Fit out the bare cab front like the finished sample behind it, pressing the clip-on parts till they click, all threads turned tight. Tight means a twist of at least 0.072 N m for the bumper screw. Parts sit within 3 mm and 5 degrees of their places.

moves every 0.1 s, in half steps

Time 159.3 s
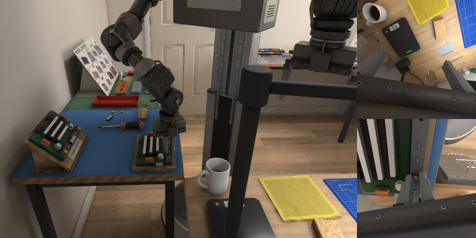C528 R492639446500600500589500546014e447548481 L573560380500600500581500441110e616447388

R498500500500370500500
R500500500500372500500
R502498500500370500500e502458468
R500498500500370500500
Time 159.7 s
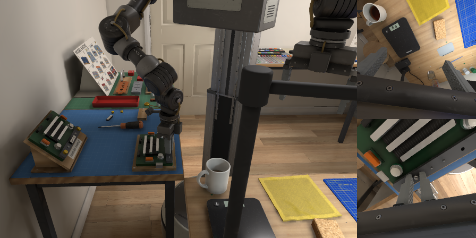C528 R492639446500600500519500598014e446541475 L573560380500600500581500441110e616447388

R500500500500370500500
R500500500500372500500
R500500500500372500500e512458470
R500498500500370500500e510470478
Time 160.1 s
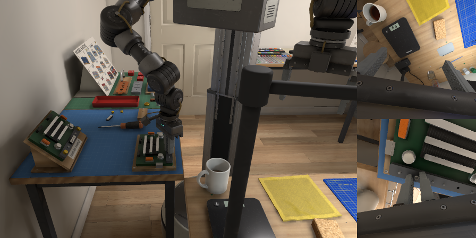C528 R492639446500600500445500583014e448533469 L573560380500600500581500441110e616447388

R500500500500370500500e504488493
R500500502500370500500e497502503
R500500502500372500500e497502503
R500500502500372500500e498502501
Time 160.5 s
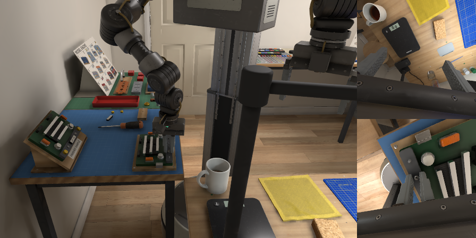C528 R492639446500600500400500508014e449532468 L573560380500600500581500441110e616447388

R500500500500372500500e501494496
R500500500500370500500e503496497
R500500500500370500500e500500500
R500500500500372500500e500504502
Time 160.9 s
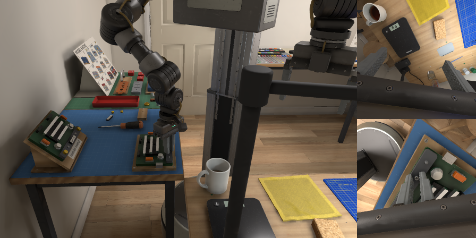C528 R492639446500600500432500427014e449531467 L573560380500600500581500441110e616447388

R500500500500398500486e500502502
R500498500500446500500
hold
hold
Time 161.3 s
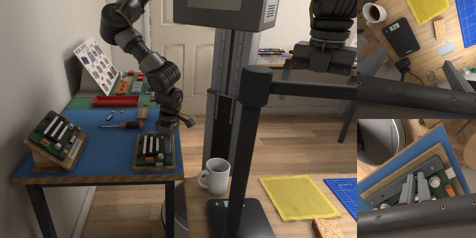C528 R492639446500600500471500404007e449531468 L573560380500600500581500441110e616447388

R500500500500526500500
R500500500500574500500
R500500500500614500500
R500500500500628500500
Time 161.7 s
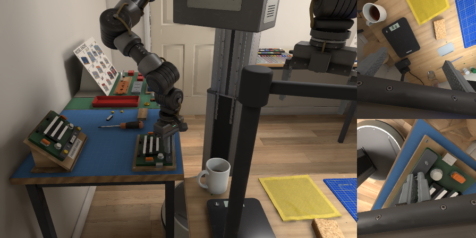C528 R492639446500600500426500433007e448535470 L573560379500600500581500441110e616447388

R500500500500628500500
R500500500500628500500
R502500500498628500500
R501500502498630500500
